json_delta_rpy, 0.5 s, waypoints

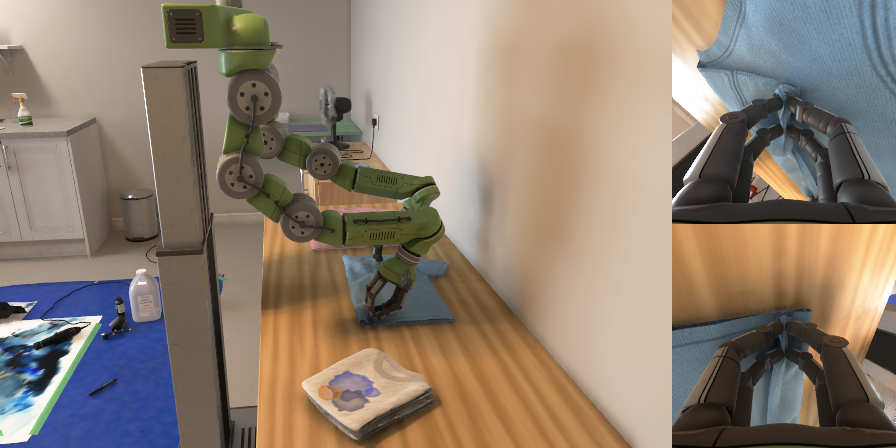R 359 -177 29, -47 1 -88, -88 0 47, 0, tips 19 -7 146, 18 9 148, -18 8 147, -18 -7 146. L 434 109 33, -47 1 -88, 74 -54 -40, 0, tips 20 8 146, 18 -8 147, -18 -6 147, -18 9 146. Base. Camera 117 -1347 688, 11 93 -34, 99 -12 -1

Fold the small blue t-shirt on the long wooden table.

{"right": {"position": {"x": 0.8, "y": -0.1, "z": -3.0}, "thumb": {"thumb_x": -0.1, "thumb_y": 34.7, "thumb_z": -25.2}, "index": {"index_x": 0.0, "index_y": -49.1, "index_z": -41.7}, "middle": {"middle_x": 0.0, "middle_y": -48.5, "middle_z": -41.5}, "ring": {"ring_x": 0.0, "ring_y": 45.5, "ring_z": -38.3}}, "left": {"position": {"x": 1.0, "y": -0.3, "z": -6.2}, "rotation": {"roll": -0.5, "pitch": -0.4, "yaw": -0.3}, "thumb": {"thumb_x": -1.2, "thumb_y": -34.0, "thumb_z": -23.3}, "index": {"index_x": 0.0, "index_y": 48.1, "index_z": -40.8}, "middle": {"middle_x": 0.0, "middle_y": 46.9, "middle_z": -40.7}, "ring": {"ring_x": 0.0, "ring_y": -46.3, "ring_z": -37.4}}, "base": {"forward": -0.1, "left": 0.1, "turn_left": 0.0}}
